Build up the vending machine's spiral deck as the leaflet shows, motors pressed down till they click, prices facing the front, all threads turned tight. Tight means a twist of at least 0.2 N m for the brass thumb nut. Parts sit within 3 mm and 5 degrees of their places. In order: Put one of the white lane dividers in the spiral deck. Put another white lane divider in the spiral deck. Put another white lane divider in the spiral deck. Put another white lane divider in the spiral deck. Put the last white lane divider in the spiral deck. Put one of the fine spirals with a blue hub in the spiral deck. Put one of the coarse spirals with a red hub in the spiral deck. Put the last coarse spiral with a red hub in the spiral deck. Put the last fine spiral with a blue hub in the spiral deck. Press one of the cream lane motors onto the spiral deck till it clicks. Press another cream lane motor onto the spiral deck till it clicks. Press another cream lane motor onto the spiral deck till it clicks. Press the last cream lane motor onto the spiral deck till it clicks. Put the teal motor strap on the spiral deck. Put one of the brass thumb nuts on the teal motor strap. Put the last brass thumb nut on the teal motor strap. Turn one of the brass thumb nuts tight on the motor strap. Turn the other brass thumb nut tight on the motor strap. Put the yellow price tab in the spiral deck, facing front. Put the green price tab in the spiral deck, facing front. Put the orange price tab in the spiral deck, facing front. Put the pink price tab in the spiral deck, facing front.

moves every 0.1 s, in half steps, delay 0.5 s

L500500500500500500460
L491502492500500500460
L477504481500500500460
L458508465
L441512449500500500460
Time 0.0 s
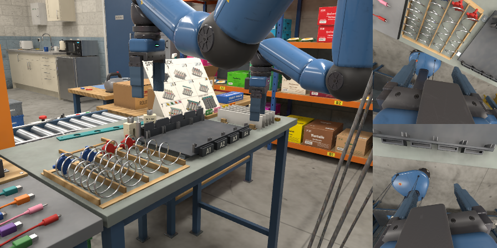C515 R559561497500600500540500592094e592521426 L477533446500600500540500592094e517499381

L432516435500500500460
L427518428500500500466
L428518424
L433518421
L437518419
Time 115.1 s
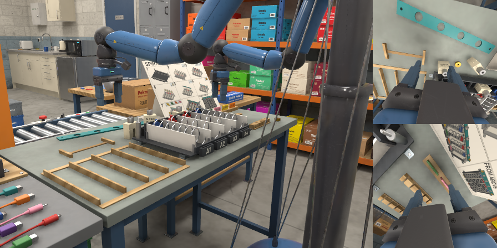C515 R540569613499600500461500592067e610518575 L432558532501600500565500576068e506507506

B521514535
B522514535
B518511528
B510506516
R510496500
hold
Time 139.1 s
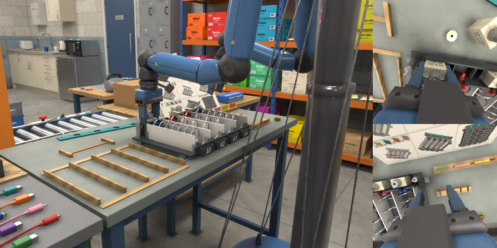C515 R533558594483597515564499577058e617520568 L468577529500600500564500577050e536520490

L500494500
hold
hold
hold
hold
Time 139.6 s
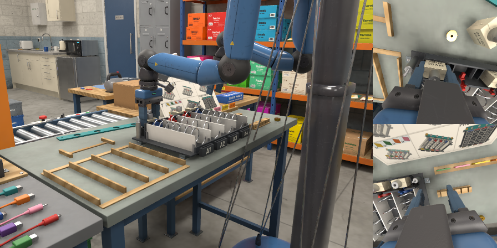C515 R532558594483597515564499577058e617521568 L468577529500600500564500577050e537521489

hold
L502494500500500500518
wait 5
L500490498
L500470498
L500448500
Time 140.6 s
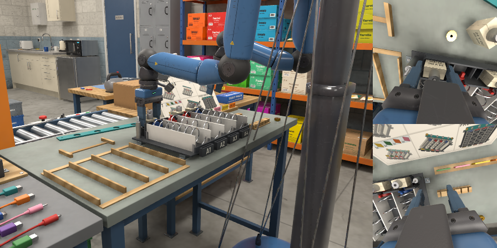C515 R532558594483597515564499577058e617520568 L468576529500600500564500577068e537520489

L500426500
L495428505500504500500
L485448515500510500500
L472486527498518498500
L459528538498524498500
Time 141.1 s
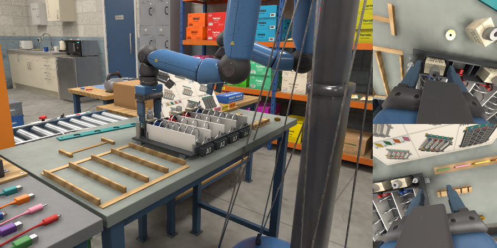C515 R532558594483597515564499577058e617520568 L468570529500600500564500577068e537520489

L461556539500524500500
L472566527500518500500
L487558514500510500500
L497538504
L500520500502500502500
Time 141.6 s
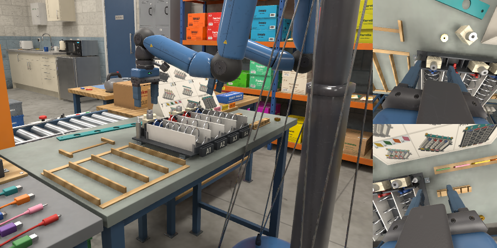C515 R532558594483597515564499577058e617520568 L462562535501600500573500568068e529519494

hold
hold
hold
L500500500 B499502496
B495508486
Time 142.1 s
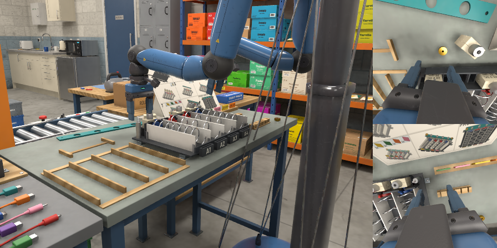C515 R532558594483597515564499577058e617520568 L458574539501600500579500562068e526519496

B489517471
B483525457
B480531446
B478535440
B477536438
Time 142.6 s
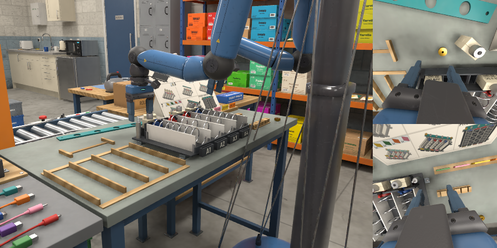C515 R533558594484598515565499576058e618520566 L459575540500600500580500560068e526519496

B478535441
B481530447
B485524457
B490516470
B495508485
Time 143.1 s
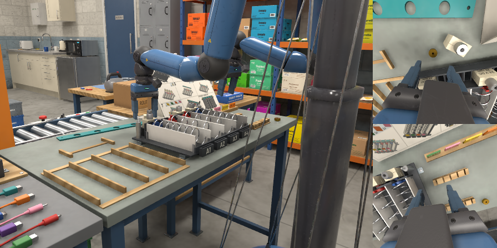C515 R547558584487597518579499561058e624520540 L463574546500600500590500543068e520519490

hold
hold
hold
hold
hold
